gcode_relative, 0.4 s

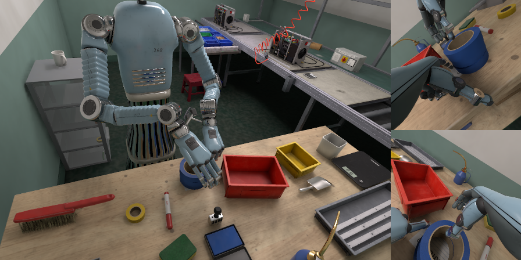R 559 97 1000, -13 18 -98, 95 32 -6, 74, tips 16 50 128, 25 136 129, 7 145 129, -12 148 124, -29 140 106. L 451 161 906, -8 -6 -100, -99 13 7, 83, tips 68 -22 116, 20 -181 114, 6 -63 69, -9 -58 64, -21 -58 56. Camera 1003 -167 1596, -70 33 -63, 36 93 8

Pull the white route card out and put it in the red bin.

T1 G91 G1 X-4.3 Y-0.9 Z-8.3 A2.1 B-6.3 C1.7 S64.2
T1 M100 (thumb) -0.3 -0.5 -0.1
T1 M100 (index) -0.3 -17.4 0.2
T1 M100 (middle) 0.1 -13.8 0.0
T1 M100 (ring) 0.0 -13.2 -0.2
T1 M100 (little) 0.0 -15.0 -0.1
T2 G91 G1 X-0.1 Y0.2 Z0.0 A0.0 B0.0 C0.0 S84.8
T2 M100 (index) 16.5 -8.1 -9.6
